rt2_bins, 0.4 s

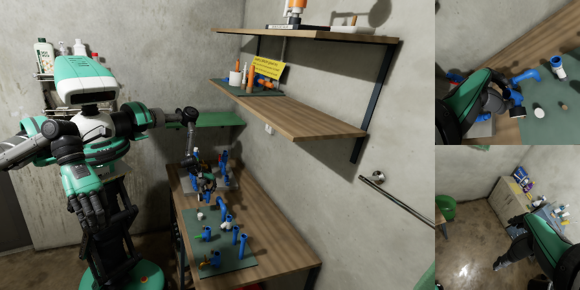R 535 -205 501, 0 0 -100, 100 0 0, 96, tips 15 -12 123, 21 106 124, 4 106 125, -13 107 122, -28 104 102. L 344 408 167, 0 0 -100, -31 -95 -1, 21, tips 15 -29 124, 24 -65 125, 6 -66 125, -10 -42 56, -22 -41 51. Base. Camera 1086 -368 939, -61 68 -42, 72 69 7

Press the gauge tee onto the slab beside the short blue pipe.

0 128 128 128 128 128 128 0 128 128 128 128 128 128 128 128 128 128 128 128 128 128 128 92 189 149 128 128 123 239 128 128 128 128 128 128 128 128 128 128 128 128 128 128 128 128 128 128
